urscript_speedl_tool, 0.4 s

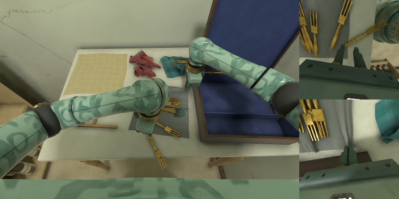R 176 535 404, 0 100 -1, 0 1 100, 2. L 1 491 190, 0 100 1, -33 1 -94, 26. Base. Head 0 58. Camera 566, 0 85 53, 100 0 0

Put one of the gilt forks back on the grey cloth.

speedl(in_tool([0.000, 0.000, 0.000, 0.00, 0.00, 0.00]), a=5) # right
rq_move(247) # right
speedl(in_tool([0.029, 0.039, 0.022, 0.00, 0.00, 0.60]), a=5) # left
rq_move(195) # left
set_base([0.000, 0.000, 0.000])
set_head([0.00, 0.00])
